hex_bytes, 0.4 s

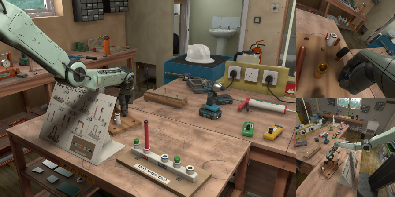R -142 597 1328, 1 100 -8, -6 9 99, 5, tips 19 42 148, 31 65 150, 8 68 150, -13 48 74. Base. Camera 1516, -1 37 93, 100 2 0

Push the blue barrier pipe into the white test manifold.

7CC7946BE7FC807857FFF7FF81F7F67FC7E37F97F67F17F88008107C5800800800
